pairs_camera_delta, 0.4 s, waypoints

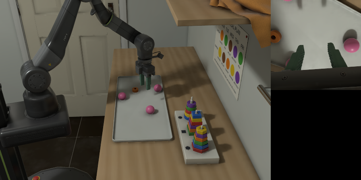R 50 -25 1482, 3 87 49, 50 41 -76, 47. Base. Camera 1619, -3 -87 -50

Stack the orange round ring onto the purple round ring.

position x=-53 y=-25 z=+110 rotation rx=+0.3 ry=+0.0 rz=+0.0
